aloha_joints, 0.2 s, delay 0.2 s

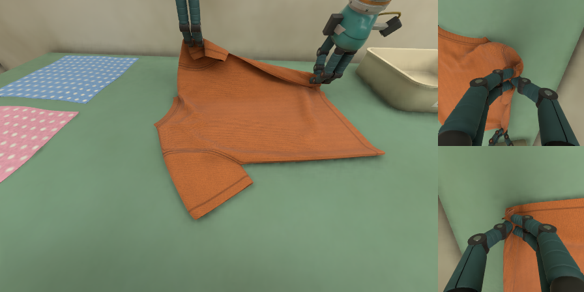R joints 83 56 -87 81 -101 59 50, 591 -254 49, 28 -1 -96, -96 3 -28, 0, tips 0 -5 146, 12 8 146, -12 9 146. L joints 100 28 -92 58 -83 71 47, 608 55 125, 16 -1 -99, 99 -4 16, 0, tips 0 8 145, 12 -3 147, -12 -3 146. Torso joints 482. Base. Head 0 49. Camera 186 0 235, 66 0 -75, 0 -100 0
[1.748, 0.496, -1.608, 1.004, -1.441, 1.235, 0.817, 0.00, 0.000, 0.008, 0.145, 0.012, -0.003, 0.147, -0.012, -0.003, 0.146, 1.444, 0.973, -1.521, 1.411, -1.768, 1.025, 0.864, 0.00, 0.000, -0.005, 0.146, 0.012, 0.008, 0.146, -0.012, 0.009, 0.146, 0.482, 0.000, 0.000, 0.000, 0.001, 0.851]

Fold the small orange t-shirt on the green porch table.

[1.727, 0.478, -1.627, 0.983, -1.473, 1.193, 0.872, 0.00, 0.000, -0.016, 0.130, 0.012, 0.017, 0.136, -0.012, 0.015, 0.136, 1.441, 0.905, -1.502, 1.256, -1.666, 1.060, 0.681, 0.00, 0.000, 0.022, 0.129, 0.012, -0.012, 0.137, -0.012, -0.012, 0.137, 0.482, 0.000, 0.000, 0.000, 0.000, 0.851]
